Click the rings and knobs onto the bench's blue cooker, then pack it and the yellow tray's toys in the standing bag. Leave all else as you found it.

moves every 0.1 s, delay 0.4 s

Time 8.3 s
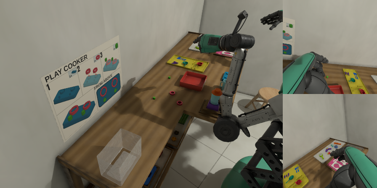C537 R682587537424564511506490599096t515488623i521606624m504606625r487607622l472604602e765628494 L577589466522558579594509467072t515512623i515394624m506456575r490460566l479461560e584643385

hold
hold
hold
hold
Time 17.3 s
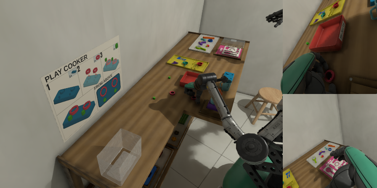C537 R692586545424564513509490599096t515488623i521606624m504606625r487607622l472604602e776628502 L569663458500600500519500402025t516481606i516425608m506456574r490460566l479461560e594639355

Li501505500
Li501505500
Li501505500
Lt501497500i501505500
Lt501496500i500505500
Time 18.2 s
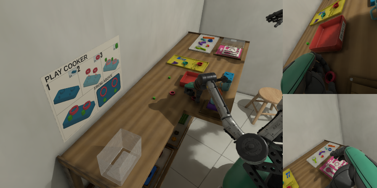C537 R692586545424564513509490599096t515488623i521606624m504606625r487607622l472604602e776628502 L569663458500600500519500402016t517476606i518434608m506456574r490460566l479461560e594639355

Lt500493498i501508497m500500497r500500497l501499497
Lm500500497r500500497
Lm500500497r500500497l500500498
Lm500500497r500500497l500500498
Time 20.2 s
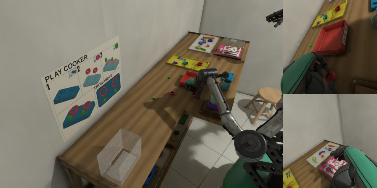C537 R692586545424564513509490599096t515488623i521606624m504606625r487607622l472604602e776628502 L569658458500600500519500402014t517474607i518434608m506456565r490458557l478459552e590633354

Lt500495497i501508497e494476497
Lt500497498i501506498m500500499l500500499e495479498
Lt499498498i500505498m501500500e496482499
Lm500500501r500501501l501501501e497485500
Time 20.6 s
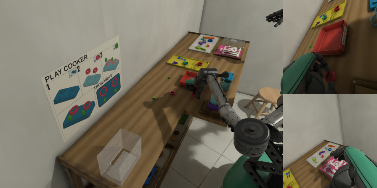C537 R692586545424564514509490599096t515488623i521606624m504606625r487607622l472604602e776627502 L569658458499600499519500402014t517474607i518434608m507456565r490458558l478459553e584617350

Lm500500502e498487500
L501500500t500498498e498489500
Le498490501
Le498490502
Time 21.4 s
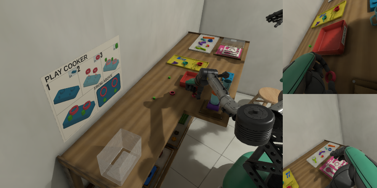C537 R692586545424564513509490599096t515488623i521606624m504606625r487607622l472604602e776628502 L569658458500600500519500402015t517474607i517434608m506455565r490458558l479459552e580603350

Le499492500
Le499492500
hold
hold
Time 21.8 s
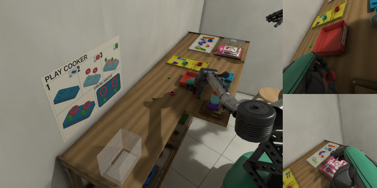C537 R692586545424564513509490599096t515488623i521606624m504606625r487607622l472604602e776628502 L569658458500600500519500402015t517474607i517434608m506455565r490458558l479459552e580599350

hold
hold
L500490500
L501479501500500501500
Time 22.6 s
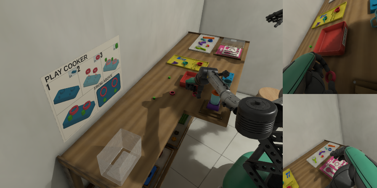C537 R692586545424564513509490599096t515488623i521606624m504606625r487607622l472604602e776628502 L569655458500600500519500402015t517474607i517434608m506455565r490458558l479459552e580597350

L510489539521499511500t499498498r500500501l500500501
L512490545522500512500t499497498i501506498
L516492547522500512500t499496498i501507497m500500499r500499499l500499499
L520494546522500512500i501508497m500500498
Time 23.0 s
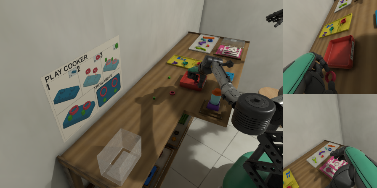C537 R692586545424564513509490599096t515488623i521606624m504606625r487607622l472604602e776628502 L571643469492599514519515403015t517474607i517434608m506455565r490458558l479459552e578595353

L526496540522500512500t500495497i502509496r500499498
L531498534519500509500t500494497l500500499
L535498529504500501500m500500499
L539499525487500492500
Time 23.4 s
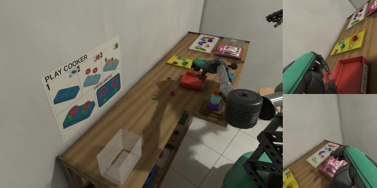C537 R692586545424564513509490599096t515488623i521606624m504606625r487607622l472604602e776628502 L577638489475587543514547413015t516474607i517434608m506455564r490457557l478459552e574599364

L545502518479500488500
L549505511478500488500e500484551
L551506506478500488500e504485550
L550507504479500489500e507488548
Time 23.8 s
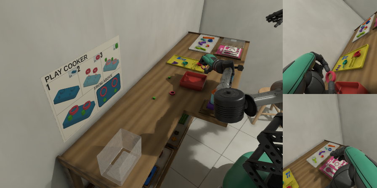C537 R692586544424564514509490599096t515488623i521606624m504606625r487607622l472604602e776628502 L592638502474584548513552416014t516474607i518434608m506455563r490457556l478459551e572605381

L544510503479500489500
L536513503481500489500
L526519502488501493500
L518524500t500495497i501507497r499500499
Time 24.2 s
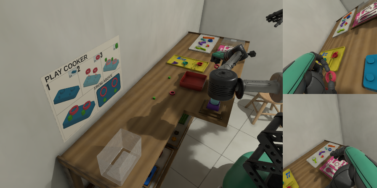C537 R692586545424564513509490599096t515488623i521606624m504606625r487607622l472604602e776627502 L611641504488597522519524405014t516474607i518434608m506455563r490457556l478459551e572600397

L509522499t500498498i500505498
L503518499m500500501r500500501l501500501
L500509500m500500502
L500503500r500501502l501500502
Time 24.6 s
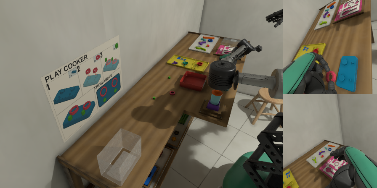C537 R692586545424564513509490599096t515488623i521606624m504606625r487607622l472604602e776628502 L626649505499600499520500402014t516474607i518434608m506455563r490457556l478459551e577601413

Lm500500502
hold
L500500500
L500502501
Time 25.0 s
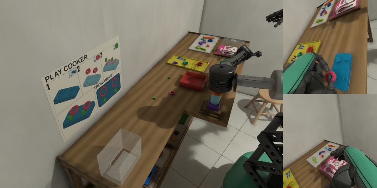C537 R692586545424564513509490599096t515488623i521606624m504606625r487607622l472604602e776628502 L627654504499600500520500402014t516474607i517434608m506455565r490458558l479459552e578604414

L501504502
L501504503
L501505503
L501505502
L501505502e501499502
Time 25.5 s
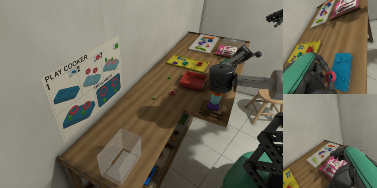C537 R692586545424564513509490599096t515488623i521606624m504606625r487607622l472604602e776628502 L627655505499600500520500402015t516474607i517434608m506455566r490458558l479459553e578604414

L500504502
L499503502
L498504501
L500499499i501507498
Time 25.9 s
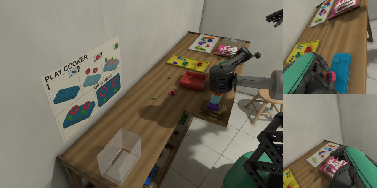C537 R692586545424564513509490599096t515488623i521606624m504606625r487607622l472604602e776628502 L628657506499600500520500402015t516474607i517434608m506455566r490458558l479459553e579605415

Lt499497498m500500499r500500499l500500499
Lr500499499
hold
L500500500t500497498m500500499
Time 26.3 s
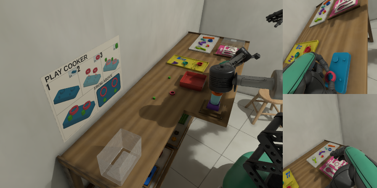C537 R692586545424564513509490599096t515488623i521606624m504606625r487607622l472604602e776628502 L627658507499600500520500402015t516474607i517434608m506455566r490458558l479459553e579605415

hold
L500501500t500496498i502508497
L501503499t500493497i502510495
L501506499i502511495m500500499r500500499l500500499
L500507500
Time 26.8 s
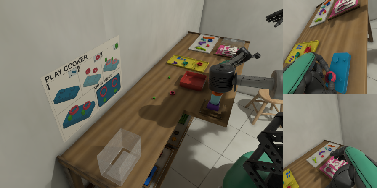C537 R692586545424564513509490599096t515488623i521606624m504606625r487607622l472604602e776628502 L627658506499600500520500402014t516474607i517434609m506455564r490457557l478459552e579605415

L500508500
L500509500t501490496i502513494
L499509500t501489496i502515493
L499510500t501487495i503517492r500499499
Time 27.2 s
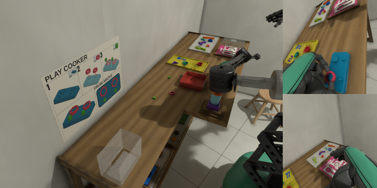C537 R692586544424564513509490599096t515488623i521606624m504606625r487607622l472604602e776627502 L628659506499600500520500402014t516474606i518434609m506455563r490457557l478459551e579606415

Lt502485494i504519490
Lt503483493i504520489
L500509500t503482493
hold
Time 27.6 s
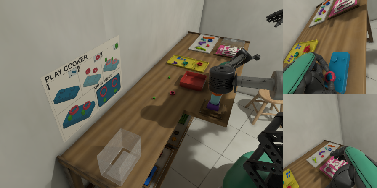C537 R692586544424564513509490599096t515488623i521606624m504606625r487607622l472604602e776628502 L628659506499600501520501402015t516474606i517434608m506455563r490457556l478459551e579606415

hold
L500500500t502488496i500514493
L500499500t501497499i500504499
L500499500t500501500i501500500
L500497500t500502500i501499500
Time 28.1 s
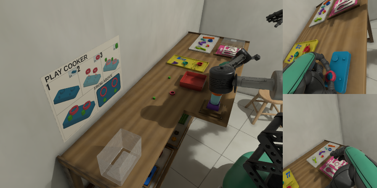C537 R692586544424564513509490599096t515488623i521606624m504606625r487607622l472604602e776628502 L627660506499600501520501402014t516474605i520434608m506455563r490457556l478459551e579606415

L500494500t499503501i500498500
L500489500t500504501i500497500
L498481500t500503499i499495499m500501504r500502503l500500502
L495473500501499500500t501501499i498496499m500501507r500501503l500501503
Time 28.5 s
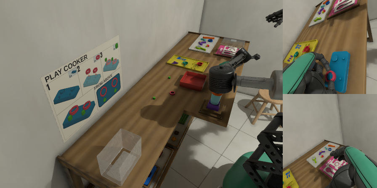C537 R692586545424564513509490599096t515488623i521606624m504606625r487607622l472604602e776628502 L628659506499600500520500402015t516474606i520433609m506455563r490457556l478459551e579606415

L487470499505498501500i497498499m500501507r500502506l501502506
L478470498511496503500m500500506r500501504e491489479
L469476497518494505500t500500501m500500504l500500503
L463482497522492506500r500500502l500500502
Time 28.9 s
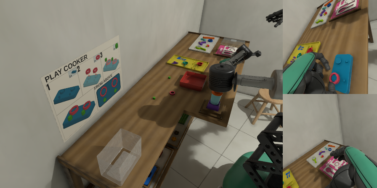C537 R692586545424564513509490599096t515488623i521606624m504606625r487607622l472604602e776627502 L627653506499600500520500402021t516478606i520429608m506456566r490458557l478459552e579604415

L460487496524491506500r500500502
L458489495524491507500m500500501r500500502
L455492493521491507500r500500502l501500501
L453494490518490506500e499508465
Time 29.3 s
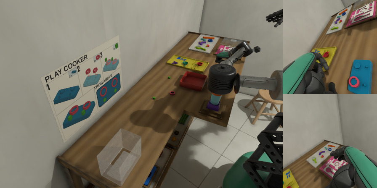C537 R692586545424564513509490599096t515488623i521606624m504606625r487607622l472604602e776627502 L616641506494598520527521406021t517478606i517428608m506457573r490459562l478460557e575600407

L452496486515489506500
L451499483513489506500r500501501
L452500481505489503500
L453501478496488498500
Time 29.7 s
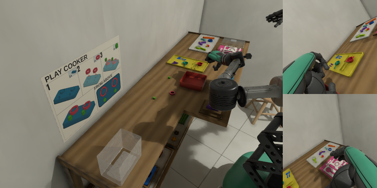C537 R692586545424564513509490599096t515488623i521606624m504606625r487607622l472604602e776628502 L597636505481585548535552422021t517478607i517428608m506457574r490459565l479461559e572606390

L454502474491488494500e501484480
L457505471488489492500
L461507471485490489500
L466509472483491485500
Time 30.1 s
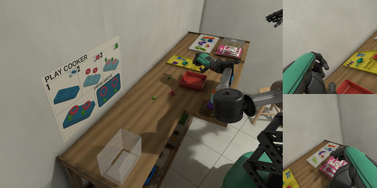C537 R692586545424564513509490599096t515488623i521606624m504606625r487607622l472604602e776628502 L576635498468578554543563435021t517478607i517428608m506457574r490460566l479461559e573608376

L468509472482491483500
L470511472482492482500
L474514474482492483500
L478517478484492484500
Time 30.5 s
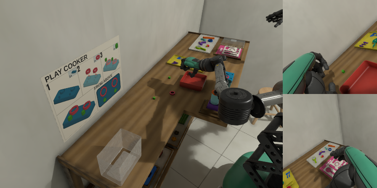C537 R692586545424564513509490599096t515488623i521606624m504606625r487607622l472604602e776628502 L556639484475592530564539433021t517478607i517428608m506457574r490460566l479461559e574601367

L485523484490495490500e499500505
L491527489e500501500
L495524494499500500500
L499518498
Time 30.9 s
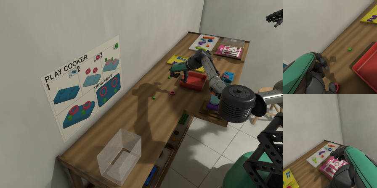C537 R692586545424564513509490599096t515488623i521606624m504606625r487607622l472604602e776628502 L546644473495600506576508436021t517478607i517428608m506457574r490460566l479461559e573599368

L500509500
L501503500
hold
hold
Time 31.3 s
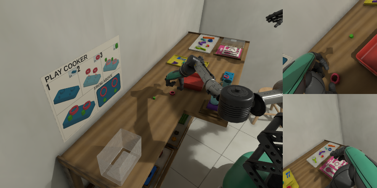C537 R692586545424564513509490599096t515488623i521606624m504606625r487607622l472604602e776628502 L542655468501600500578499437021t517478607i517428608m506457574r490460566l479461559e573600368

hold
hold
L499501500t500503500i499497500
L499502500
L499503500
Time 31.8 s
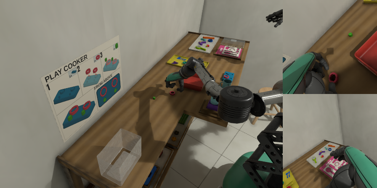C537 R692586545424564513509490599096t515488623i521606624m504606625r487607622l472604602e776628502 L543656469501600500578499437021t517478607i517428608m506457574r490460566l479461559e573600368

L498504499
L498504499
L498504499
L498504500
L498505500
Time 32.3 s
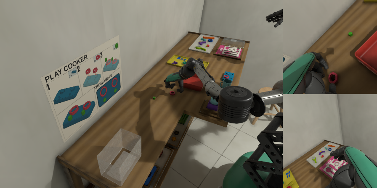C537 R692586545424564513509490599096t515488623i521606624m504606625r487607622l472604602e776628502 L542657469501600500578499437025t517480607i516425608m506457574r490460566l479461559e573600369

L499505499
L499504499
L499504499
L499505500
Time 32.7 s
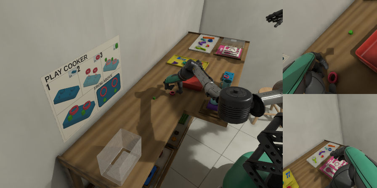C537 R692586545424564513509490599096t515488623i521606624m504606625r487607622l472604602e776628502 L541659468501600500578499437025t517481607i516425608m506457574r490460566l479461559e573601369

L500505500
L500505500
L500505500
L500505500
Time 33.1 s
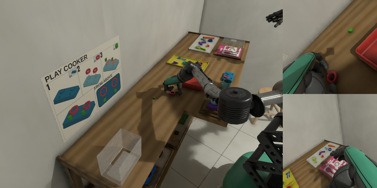C537 R692586545424564513509490599096t515488623i521606624m504606625r487607622l472604602e776628502 L541661468501600500578499437025t517481607i516425608m506457574r490460566l479461559e573601369

L500504500
L500505499
L500499500
hold
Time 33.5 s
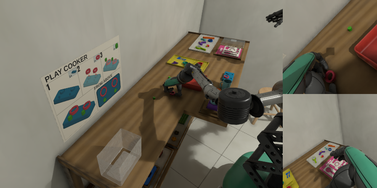C537 R692586545424564513509490599096t515488623i521606624m504606625r487607622l472604602e776628502 L541664468501600500578499437025t517481607i516425608m506457574r490460566l479461559e573602369

L500500500500500500500
L500500499
hold
hold
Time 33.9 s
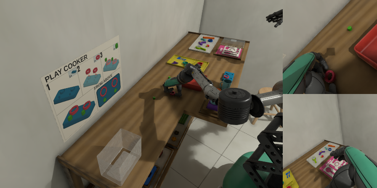C537 R692586545424564513509490599096t515488623i521606624m504606625r487607622l472604602e776628502 L540664468500600500578499437025t517481607i516425608m506457574r490460566l479461559e573602369

L500498500t500496500i500505500
L500497500i501505500
L500497500i500505500
Li500505500
Lt500499500i500505500
